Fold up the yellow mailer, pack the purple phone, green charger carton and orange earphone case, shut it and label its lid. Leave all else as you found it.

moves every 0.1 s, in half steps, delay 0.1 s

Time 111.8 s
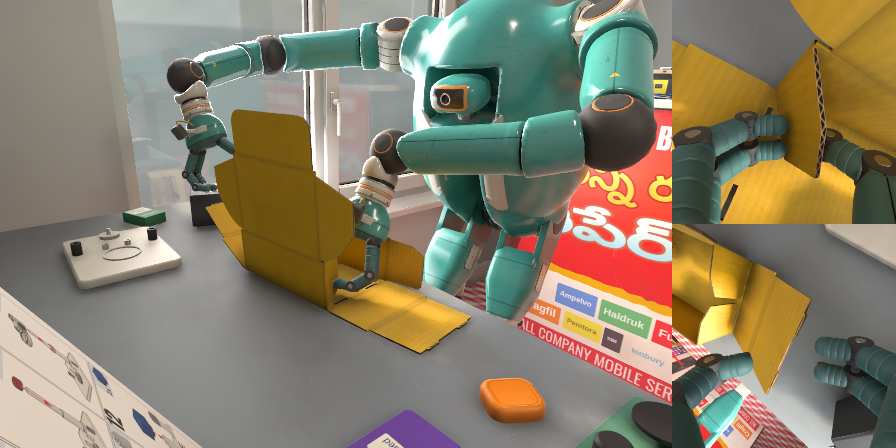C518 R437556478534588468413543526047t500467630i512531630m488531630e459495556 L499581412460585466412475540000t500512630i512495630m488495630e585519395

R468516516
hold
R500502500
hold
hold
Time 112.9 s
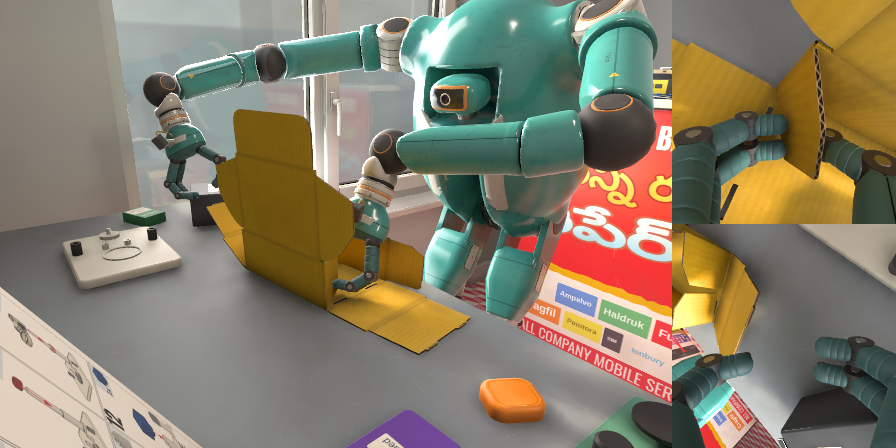C518 R431559481538587467413546521047t500467630i512531630m488531630e459496555 L498581412460586467412475541000t500512630i512495630m488495630e585519395

hold
R503532502500502500500
R509564505500504500500
R510578503
R505564499
R514528487497500501500e502506497
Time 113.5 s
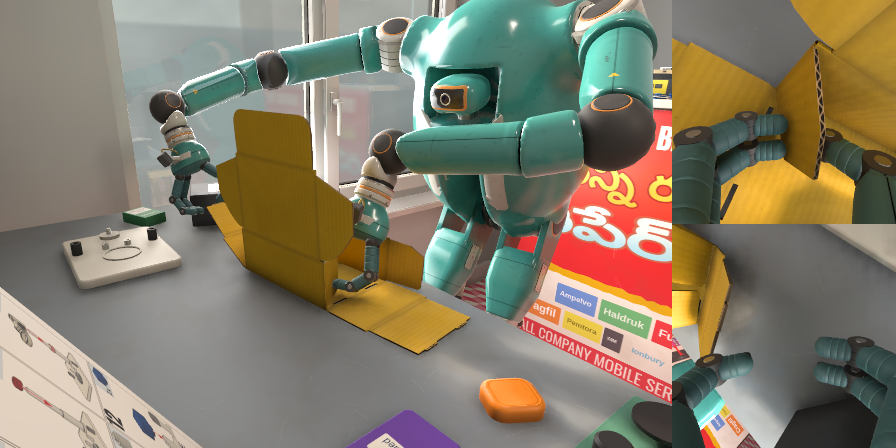C518 R432572482537587466414546522047t500467630i512531630m488531630e460503554 L498581412460586467412475541000t500512630i512495630m488495630e585519395

R523486476496504502500e497484512
R525460473494514506500
R526458476493524508500
R527456474492526507500
R530460471493526505500
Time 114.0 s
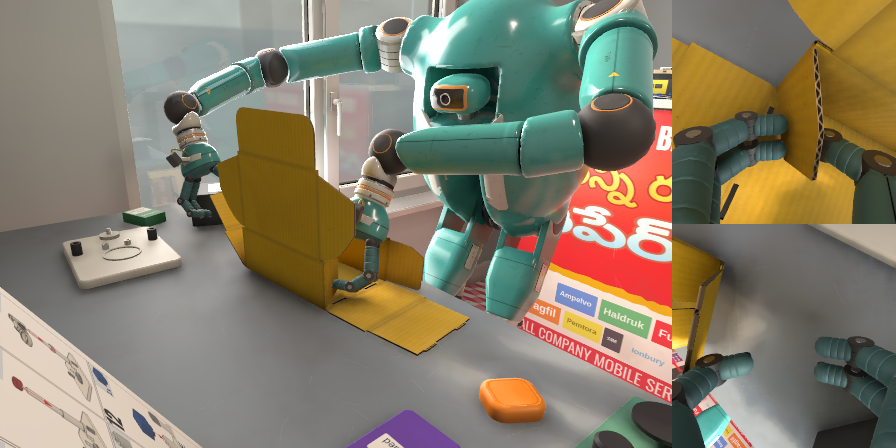C518 R439566476528586458415543531047t500467630i512531630m488531630e460496563 L498581412460586467412475541000t500512629i512495630m488495630e585519395

R532464468493526505500
R535468467492524507500
R536474466493524508500
R537478464493524508500
R539480460493522508500
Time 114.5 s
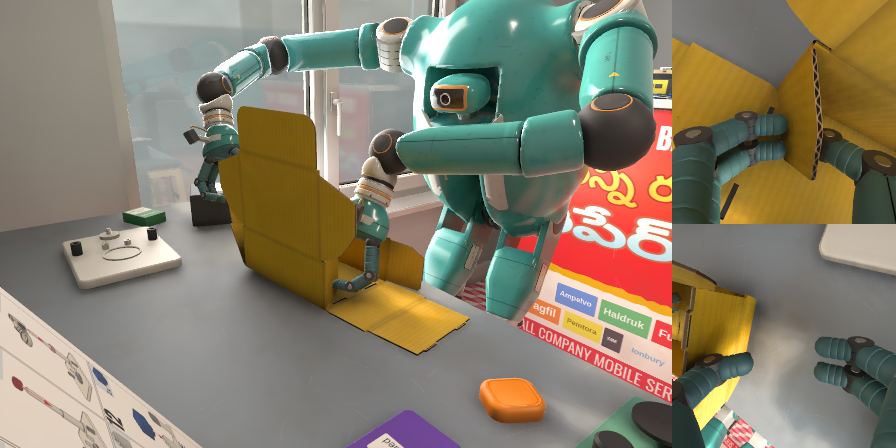C518 R448556466512584447422540547047t500467630i512531630m488531630e460490567 L498581412460586467412475540000t500512629i512495630m488495630e585519395

R538484459496518507500
R537490457496510507500
R538496455496506507500t500499499e494500466
R538502455497504510500
R538508455499504513500
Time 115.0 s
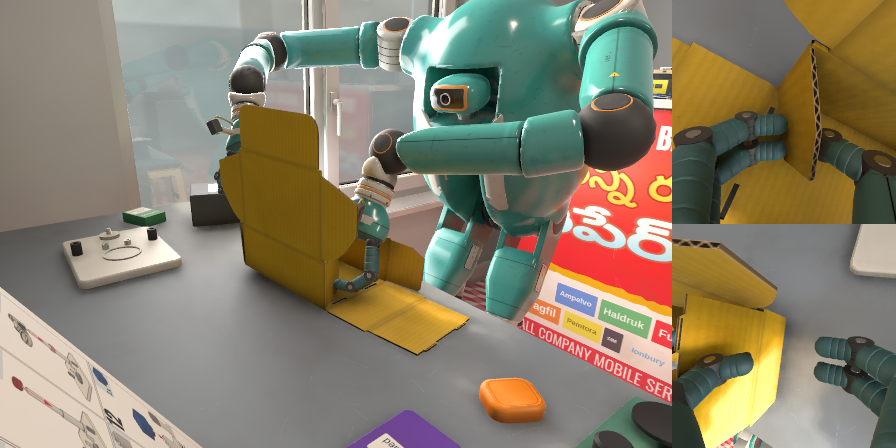C518 R458553455500582443425537554047t500467629i512531630m488531630e459489560 L498581412460586467412475540000t500512629i512495630m488495630e585519395

R537518457503508518500t500499500
R535526460506510522500
R530536464508514526500
R521544475511518529500t500499501
R513552489511520532500
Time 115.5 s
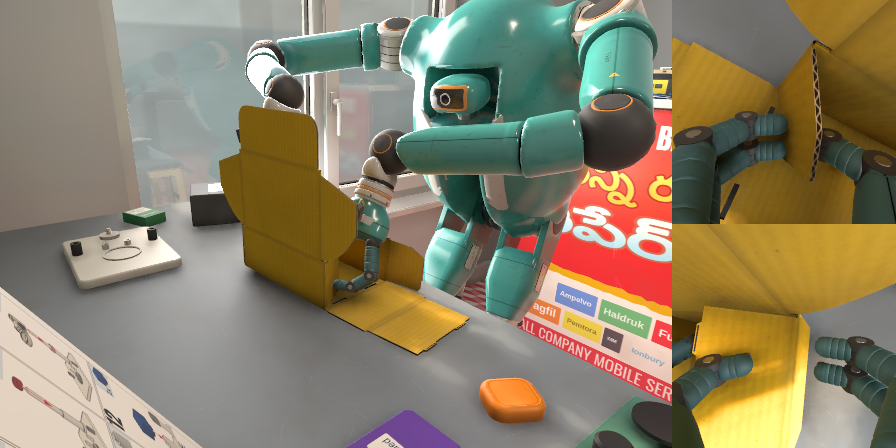C518 R467560445479583448424520562047t500467628i512531630m488531630e459498543 L498581412460586467412475541000t500512629i512495630m488494630e585519395

R502550501512520530500
R497534505509512517500
R496514502505504507500t500499502
hold
hold
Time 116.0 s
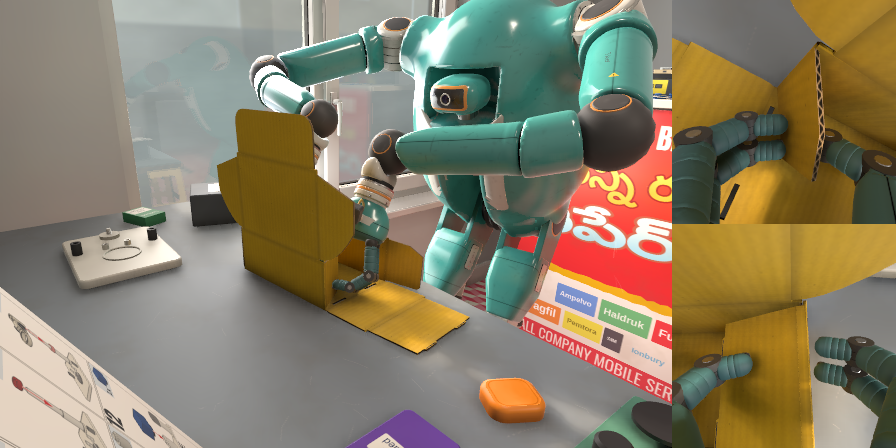C518 R468568444459581457430503571048t500466629i512531630m488531630e461504535 L498581412461586467412475541000t500512629i512495630m488494630e585519395

R498512499502502501500t500504501i500496501m500496501
R498522499503504502500t500505500 Li500508497m500511493
R497526501505504503500i500495500m500495500
R497526501505502503500t500497500i500495500m500495500
R498522503505502503500i500495500m500495500
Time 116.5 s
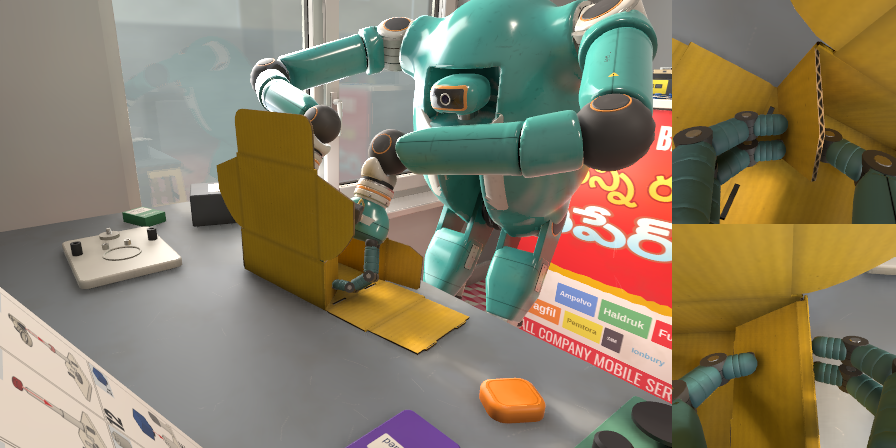C518 R467571444457581460432500573040t500470630i512527631m488527631e462507533 L498581412461586467412475541000t500512629i512495630m488494630e585519395

R497518505t500504499i500498499m500498499
R495516504502502501500t500513496i500494497m500494497
R494514506502502501500t500519493i500490495m500490495e501498498
R494506506t500517493i500489495m500489495e499494502
R495498504500498500500t500511496i500490497m500490497
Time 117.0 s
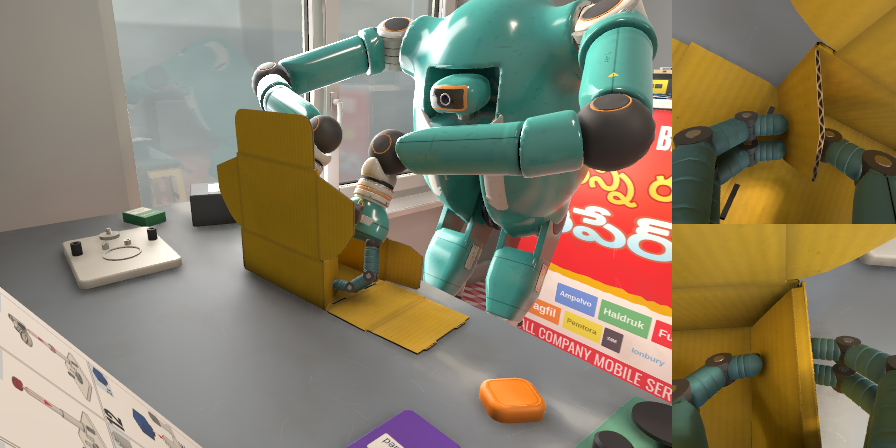C518 R466575445455581462433497574022t500480626i512520628m488520628e463507533 L498581412461586467412475541000t500512629i512495630m488494630e585519395

R497498505t500504501i500494500m500494500
R494498506499498497500t500505500i500493499m500493499
R493498505t500508497i500492497m500492497
R493498505t500510494i500491495m500491495
R493496505500500500500
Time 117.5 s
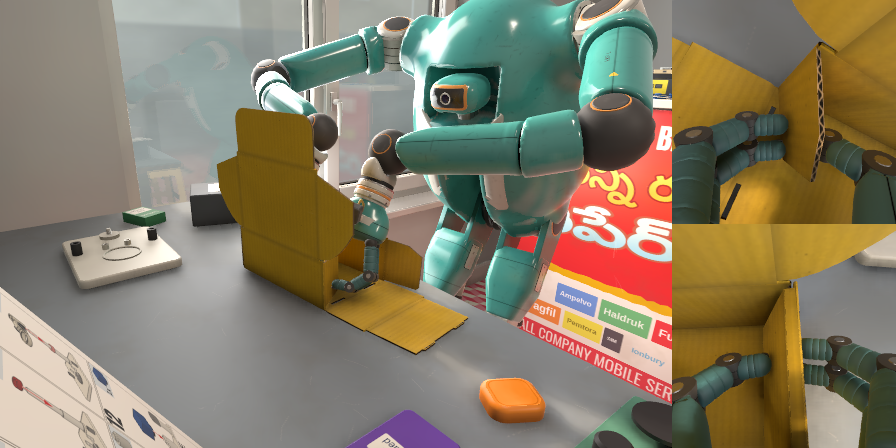C518 R466574446457581460432499573018t500482627i512517629m488517629e462506535 L498581413460586467412475541000t500512629i512495630m488494630e585519395

R494496506t500514494i500487495m500487495
R495498504500500500500
hold
Rt500515492
R497498501
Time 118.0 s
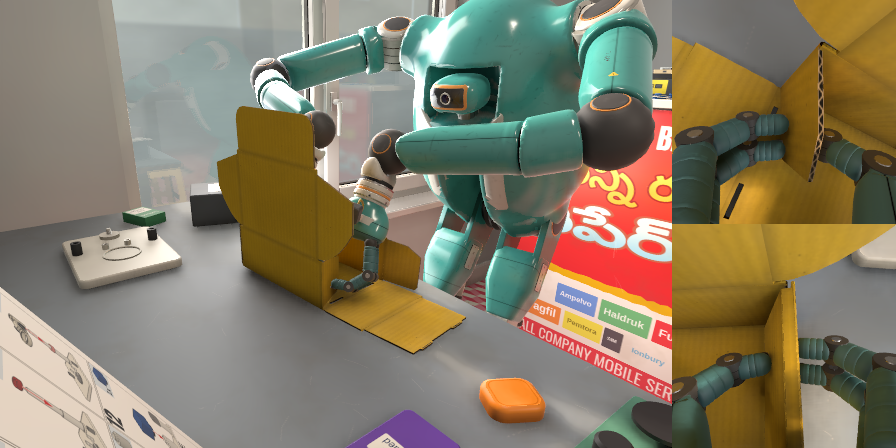C518 R465573447458581459431501573016t500482629i512515630m488515630e462505536 L498581413460586467412475541000t500512629i512495630m488494630e585519395

R497496501
R497494501
hold
hold
hold
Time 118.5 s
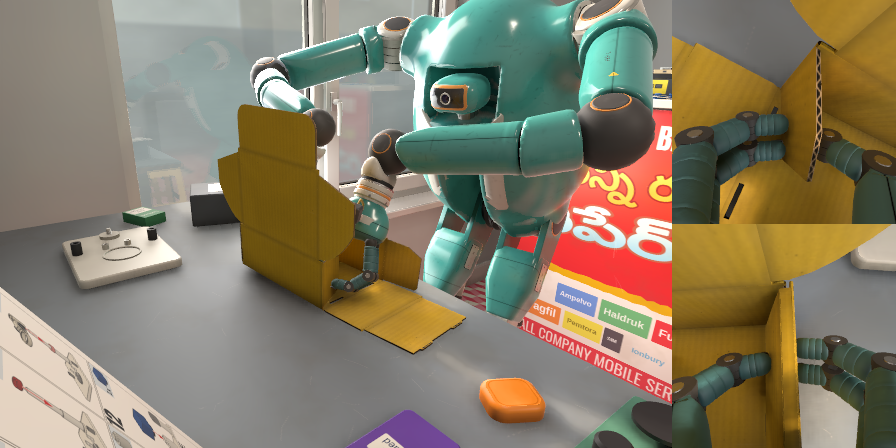C518 R465572447458581459431501573016t500482629i512515630m488515630e462505536 L498581413460586467412475541000t500512629i512495630m488494630e585519395

R495498501
R495496501 Lm500511495
R497494501
R497494501
Rt500517490i500487493m500486493
hold
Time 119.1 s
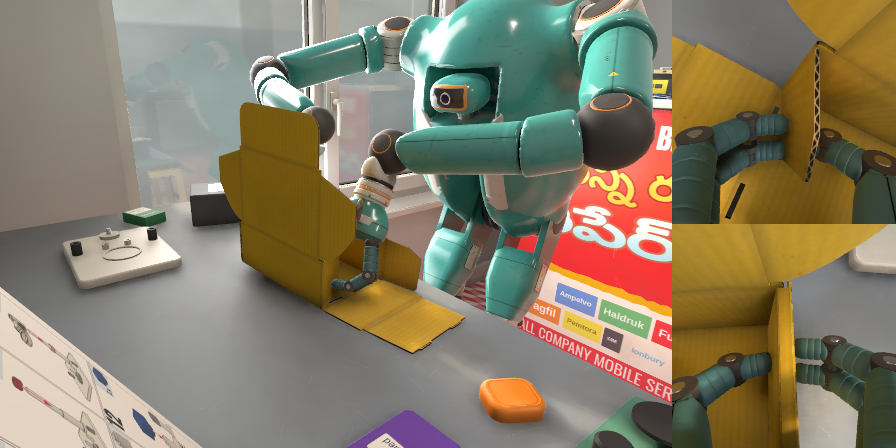C518 R465571447458581460431500573014t500483629i512514630m488514630e461504537 L498581413460586467412475541000t500511629i512495631m488494630e585519395

hold
hold
hold
Rt500514492
hold
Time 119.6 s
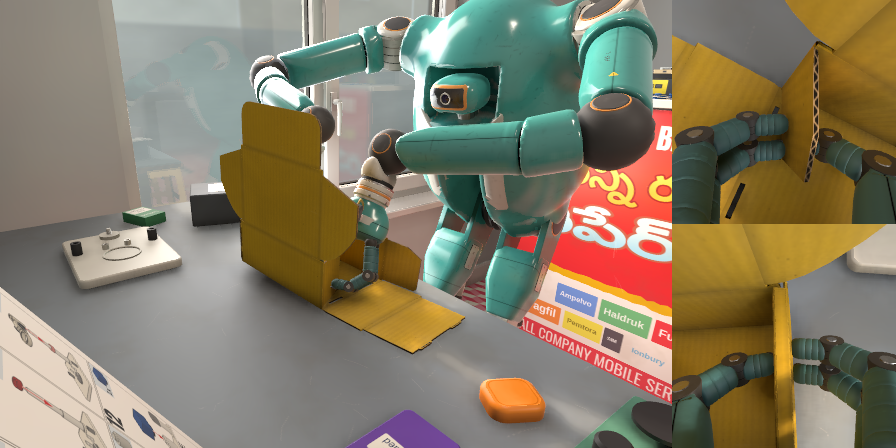C518 R465571447457581460432500573009t500486628i512512629m488512630e461504537 L498581413460586467412475541000t500511629i512495631m488494630e585519395

R501498498t500514492i500487494m500487493
hold
Rt500513493i500488494
Rt500508496i500492496m500491496 L501504498
R501500498t500509495i500491495m500490495
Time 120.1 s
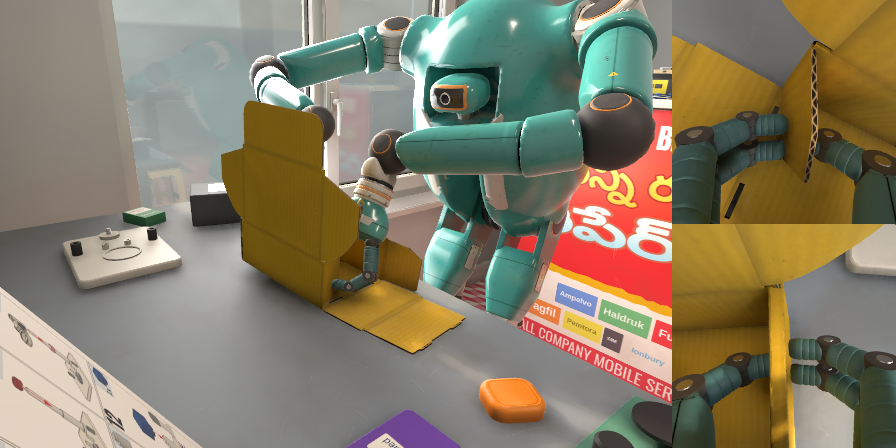C518 R465570447457581460432500573005t500489627i512510629m488511629e461504536 L498581413460586467412475541000t500511629i512495631m488495630e585519395

Rt500511493i500490494m500489494
Ri500489493m500488493
R501496498t500513492i500487493m500486493
R501494498 Li500508496
R501494498
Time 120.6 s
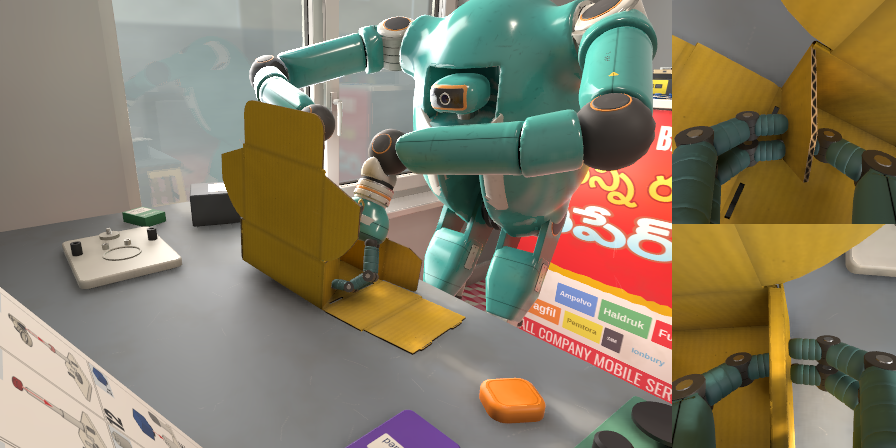C518 R465570447457581460431499573004t500489628i512510630m488510630e461504536 L498581412460586467412475541000t500511629i512495631m488495630e585519395

hold
R500498500
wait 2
R500506500
R500514500
R501520498
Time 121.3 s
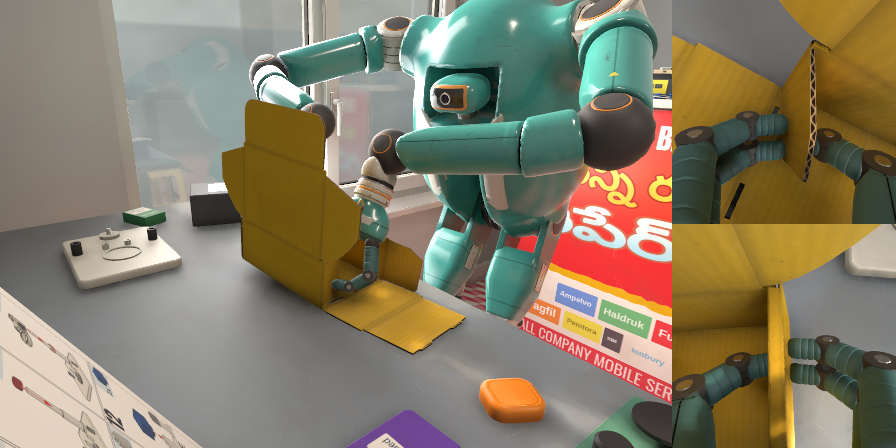C518 R465570447457581460431499573004t500488628i512510630m488510630e461504536 L498581412460586467412475541000t500511629i512495631m488495630e585519395

R501520498
R503520499
R503518499
R500512500
R500508500
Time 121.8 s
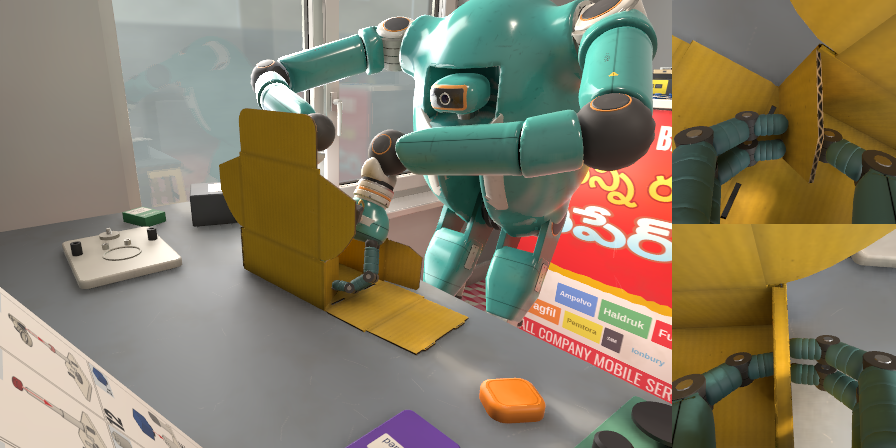C518 R465574447457581460432500573004t500489628i512510630m488510630e462506536 L498581412461586467412475541000t500512629i512495631m488494631e585519395

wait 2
Rt500507496i500493496m500493496 Lt500487491i500507497m500509495
Rt500500501i500499500m500499500 Lt500489492i500506498m500507496
R501508498t500498500i500501500m500501500 Lt500490493i500505498
Rt500497500i500503500m500503500 Li500504498m500506497
Rt500496500i500503500m500503500 Lt500491493
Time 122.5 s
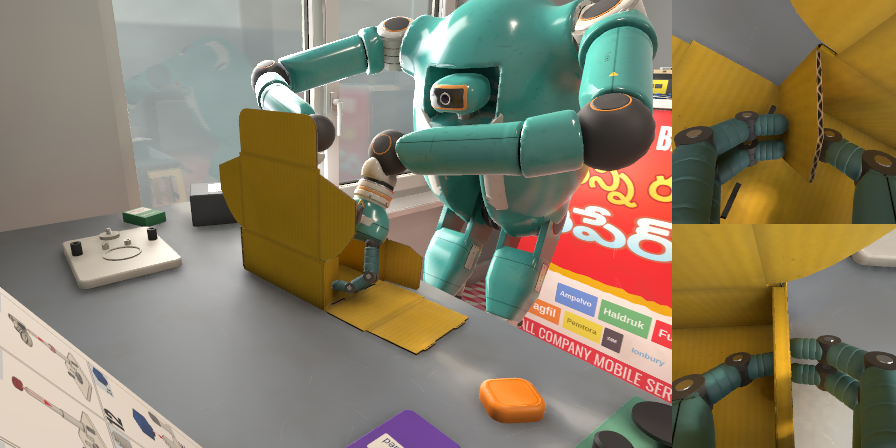C518 R465575447457581460432500573007t500487628i512512630m488511630e462507536 L498581412461586467412475541000t500512629i512495631m488494631e585519395

Rt500491502i500508500m500508500 Lt500492494i500504499m500505497
Rt500492501i500511500m500511500
Ri500508500m500508500 Li500503499
R499500502t500497500i500504500m500504500 Lm500505498
hold
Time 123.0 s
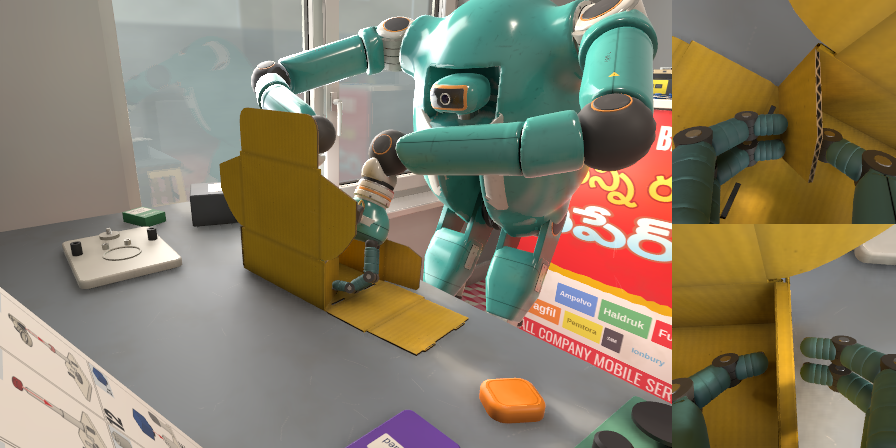C518 R465575447457581460431500573027t500478629i512522630m488522630e462507536 L498581412460586467412475541001t500512629i512494631m488494631e585519395

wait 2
Ri500499500 Lt500493495
R500500500
R501500498
hold
R503482502506500494500
R510450510518500481500
R516432516528500472500
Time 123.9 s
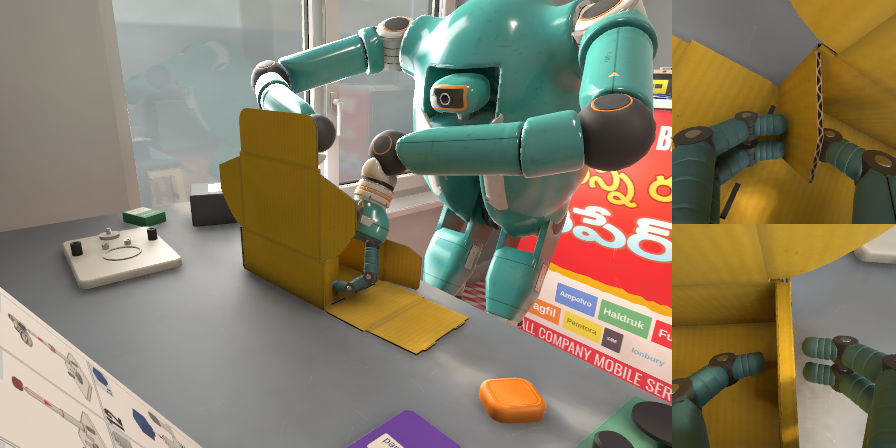C518 R466572448460584463432500573028t500477629i512522630m488522630e461502535 L498581412460586467412475541001t500512629i512494631m488494631e585519395

R519436516531500470500
R518450513532502468500
R517464507533502466500
R525478493526500471500
R541488473515500483500
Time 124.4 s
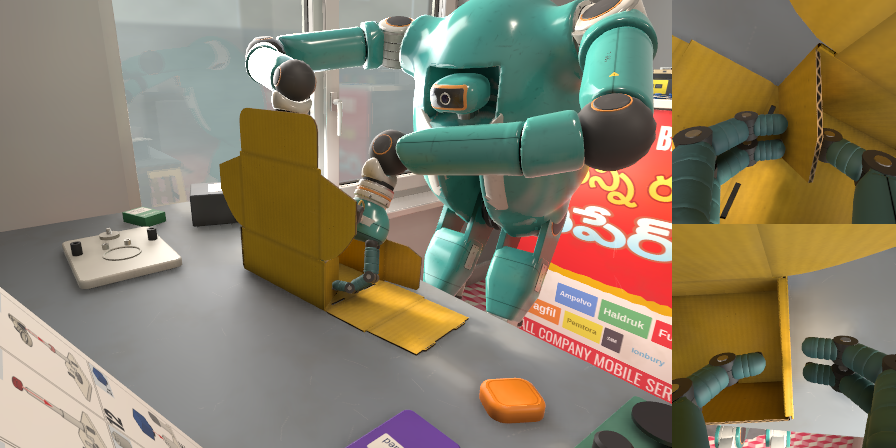C518 R472558451488599489432499573028t500477629i512522630m488522630e461493528 L498581412460586467412475541001t500512629i512494631m488494631e585519395

R540496470507500492500
R521500484
R504502498
hold
hold
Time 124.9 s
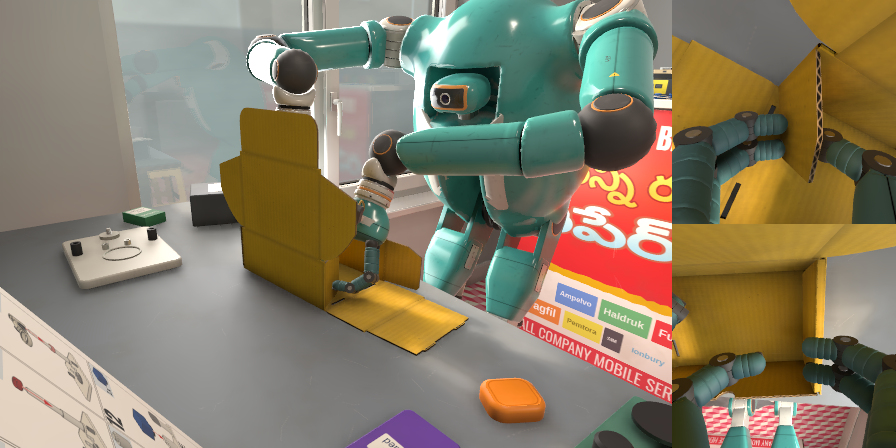C518 R478558447494600494431500573028t500477629i512522630m488522630e463493522 L498581412460586467412475541001t500512629i512494631m488494631e585519395

hold
R498510499
R497522501
R497528501
R499528502
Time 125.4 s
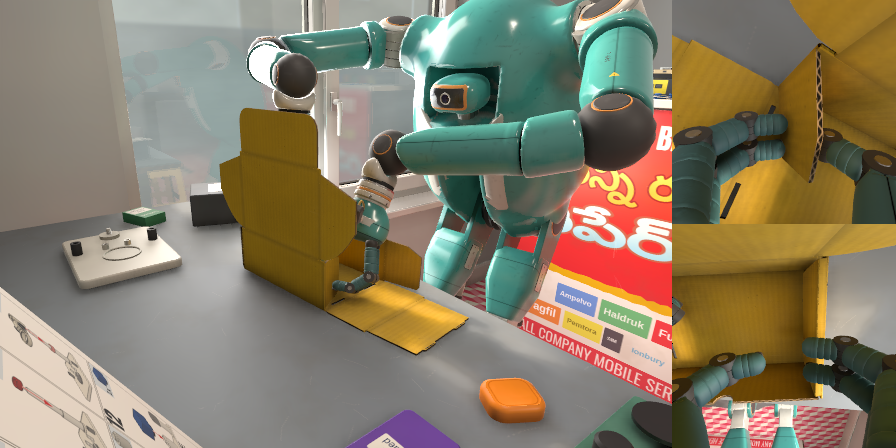C518 R478561447494600494431500573028t500477629i512522630m488522630e463495522 L498581412460586467412475541001t500512629i512494631m488494631e585519395

R500526500
R500524500
R500524500e502504497
R500528500m500501502e502506497
Ri500501501e500512500
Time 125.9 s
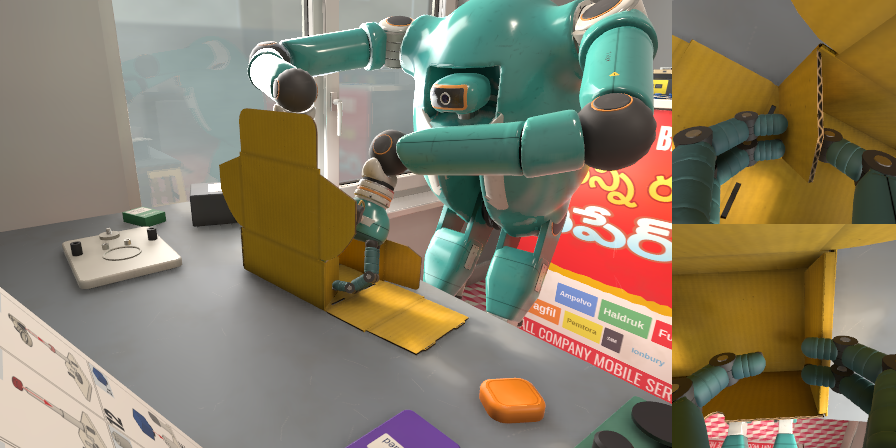C518 R478565447493600494431499573027t500477629i512521630m488521628e464496521 L498581412460586467412475541001t500512629i512495631m488494631e585519395

Rm500501505
R499522502m500502505
Rm500502506
Ri500502502m500502507
hold
R500518500t500504500i500497501m500500505 Lt500495496i500502499m500504498
R504486498493500500500t500505500i500495500m500498503 Lt500498499i500501500m500501500
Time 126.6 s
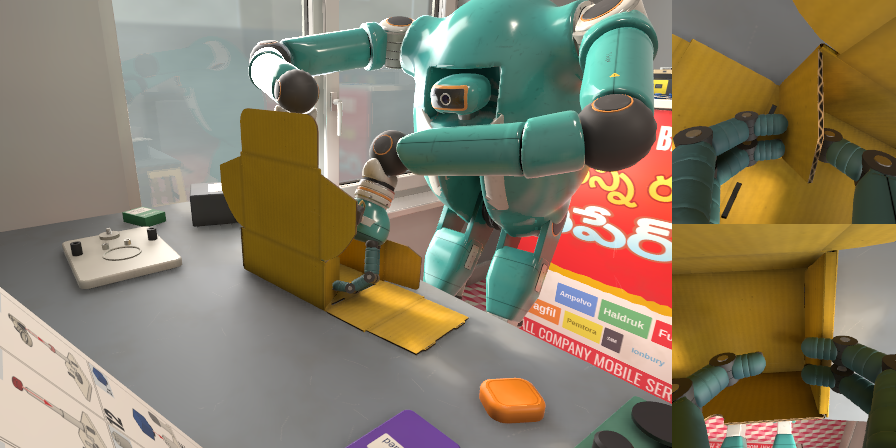C518 R478565447492600495431498573027t500477629i512521631m488521629e464496521 L499582412460586467412475541001t500512629i512495631m488494631e585519395

R509456492489500503500t500505500i500495500m500497502 Lt500501500i500499500m500499500
R524470475487498506500t500504500i500495500m500494500 Lt500502500i500498500m500497500
R538518467490498506500m500495499 Lt500503500i500496500m500496500
R528562475495500501500t500499499i500499499m500498499 Lt500504500i500495500m500495500
R508584491t500503498i500496498m500496498 L502494501t500511500i500486500m500487500
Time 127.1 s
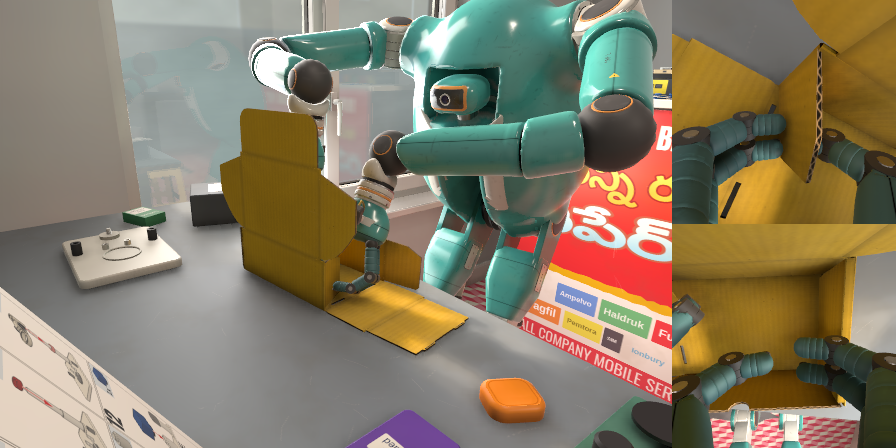C518 R484564441488599488431501572015t500483630i512515631m488516631e466498517 L498582412460586467412475541006t500515629i512492631m488491631e585519395

R500584500t500500499i500499500m500499500 L517462515t500517500i500482500m500482500
R502572501t500503499i500497499m500497499 L534428525t500518506i500474508m500475508
R502552501t500500501i500501501m500500501 L551416520t500519514i500476515m500476515
R501536503 L559422509503498499500t500512513i500483512m500484512
R500524500 L562438504513494498500t500506507
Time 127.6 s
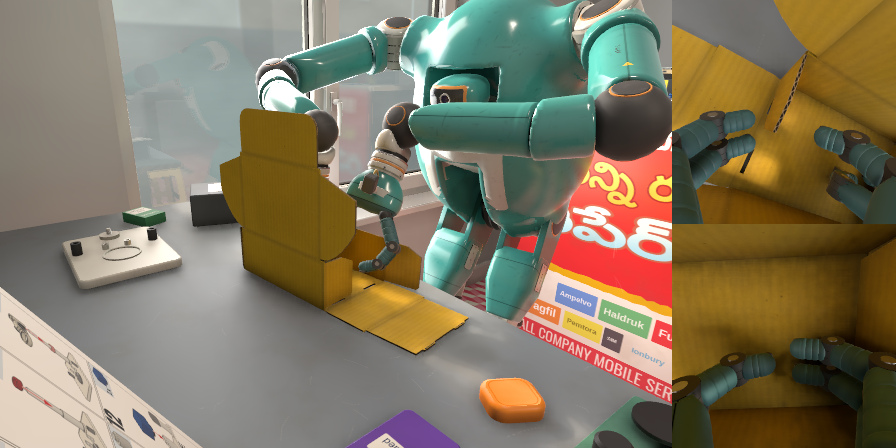C518 R484583441489599487431501573012t500485629i512513630m488514630e468507517 L507566416460586467412474541061t500539640i512461642m488460642e591512389

R500522500 L562458504526486494500
R502522501m500502502 L562476508540480491500
Rt500500501m500502503 L559486514549474491500
Rt500500502m500501505 L556492514552472491500t500502500
Rt500500501i500499499m500502503 L554492515552474491500t500502500
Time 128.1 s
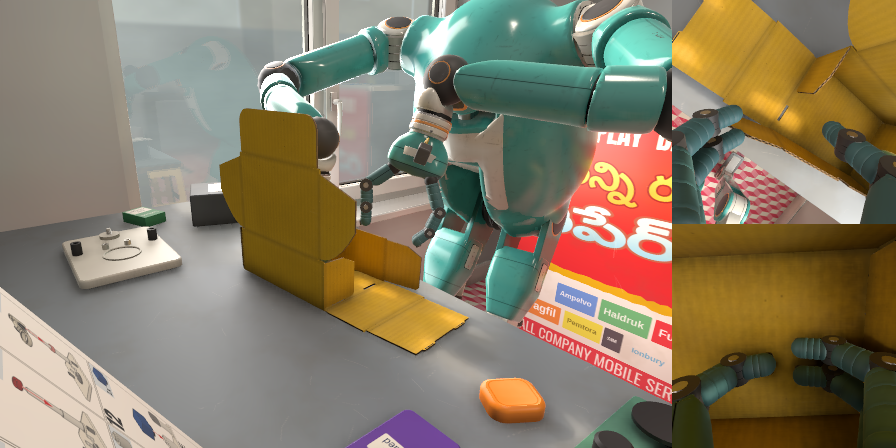C518 R484584441488599488431501573012t500485628i512514631m488514627e469508516 L525557420468594491406470515068t500542644i512457645m488457645e607509384

Rt500502500i500498499m500500502 L554492515552474491500
Rt500503500i500497499 L555494516553472489500
Rm500499502 L555500516552474491500
Rt500502500i500498499 L552510518551474492500
L539536520536482493500
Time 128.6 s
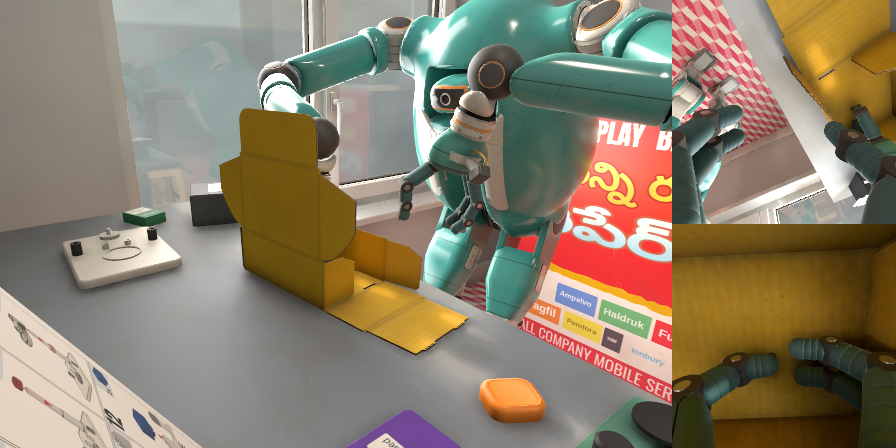C518 R484584441488599488431501573008t500488627i512511630m488515626e469508516 L540556426474592530405480477070t500544644i512457645m488457645e628509384

Rt500500501i500501500m500499503 L524566519518492497500
R501518503498500499500 L509588512508496498500
Rt500499501 L499592502
Rm500500504 L497558498
Rt500498502 L498520499
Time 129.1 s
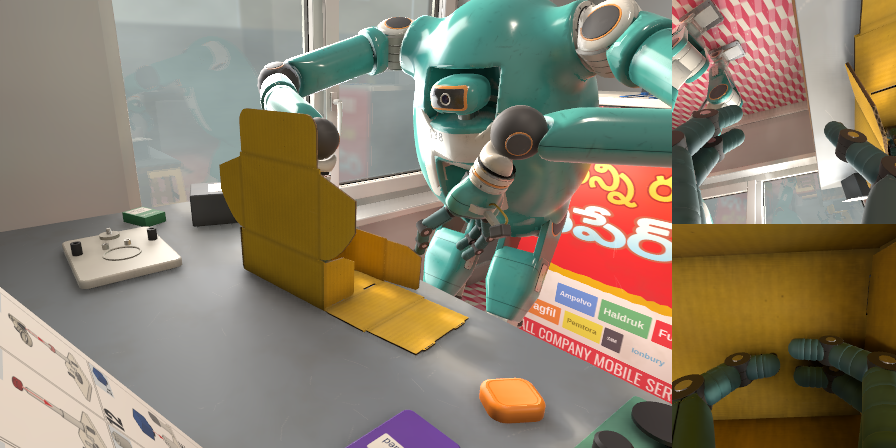C518 R484584441488598488431501573008t500488627i512512629m488515626e469508516 L545575429474587541406487468070t500544644i512457645m488457645e632519388

hold
Ri500501501 L498500499
R501518503
Rm500501504
hold
L497498498
Ri500501500
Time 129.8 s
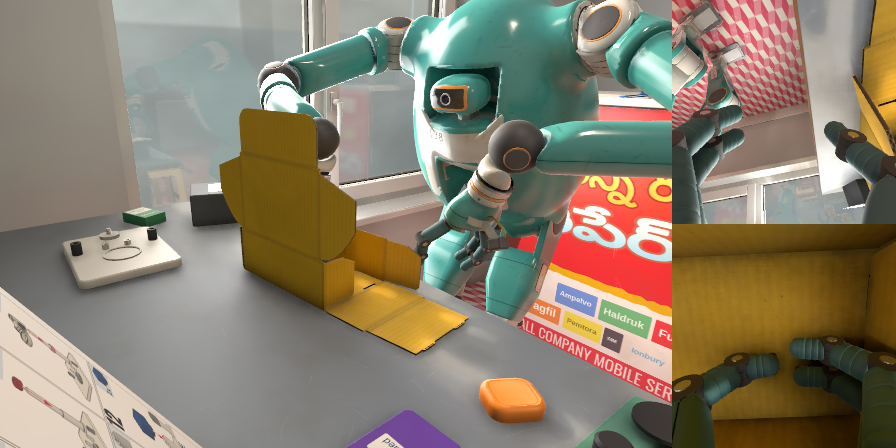C518 R484584441488598488431501573009t500488627i512512630m488514626e469508516 L545576429473588540406486468070t500544644i512457645m488457645e632519388

Rt500498502
hold
hold
R501520503
R501522503
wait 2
L489500480
Rt500499502 L476500461
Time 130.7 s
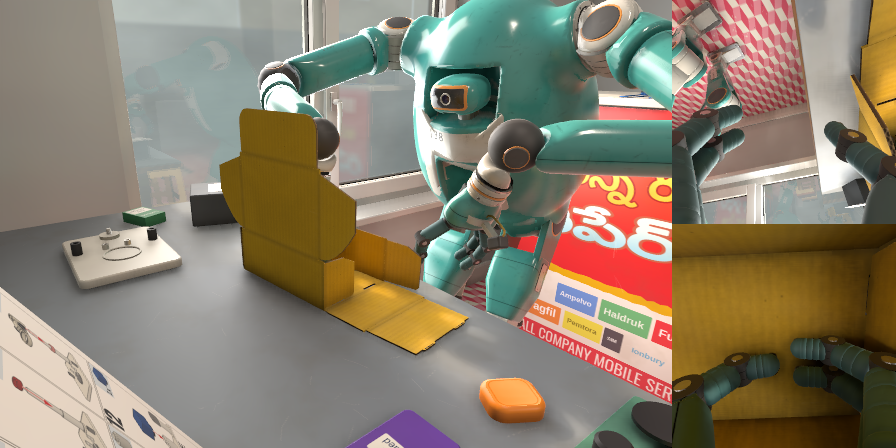C518 R484584441488598488431501573009t500488627i512513630m488514626e469508516 L544576428473588540406486468070t500544644i512457645m488457645e632519388

L467500458499496495500
L461502463496490486500
Ri500499500 L455502474496488484500
L447502483495488485500
L446504494495488485500
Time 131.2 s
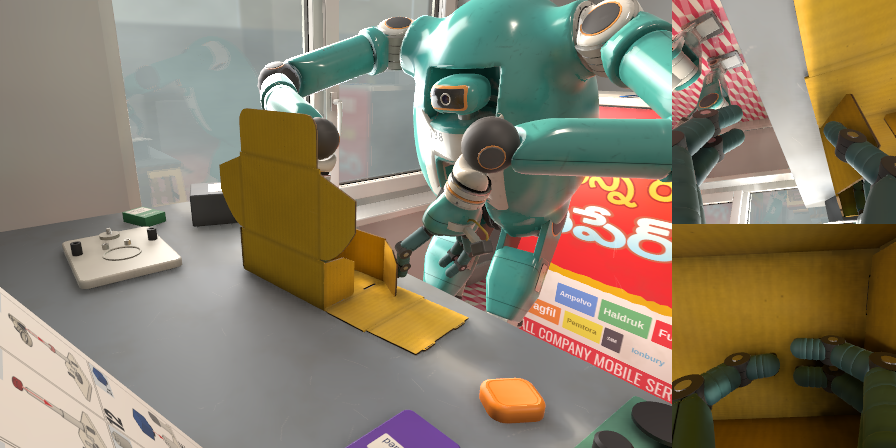C518 R484584441488598488431501573009t500488627i512513630m488515626e469508516 L533576419480591536408495461070t500544644i512457645m488457645e618520387

L447504504496488486500
L450506515494488490500t500501501
Rt500498502i500501500 L454508524491488492500
L459506534490488494500
L466502543490490494500
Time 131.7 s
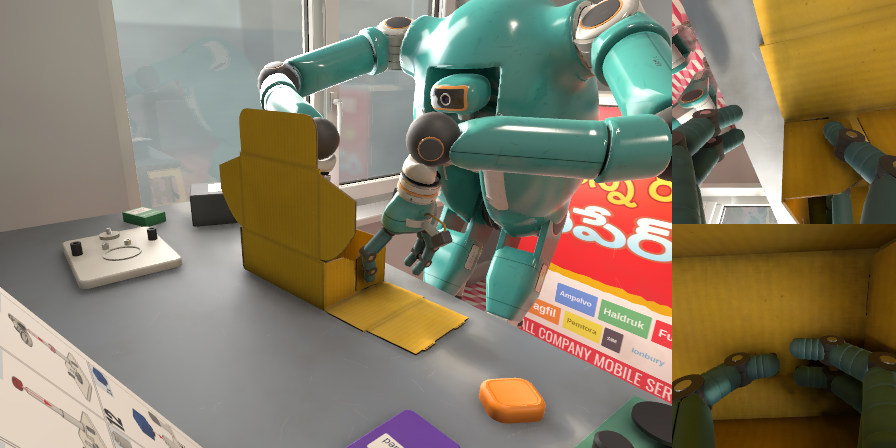C518 R484584441488598488431501573009t500488627i512513630m488514626e469508516 L520577424485595527413500451069t500544645i512457645m488457645e601522390

L477502547488494493500t500501500
L485502549488498493500
L499502550491500495500
Ri500499500 L508502546495500497500
L506502529
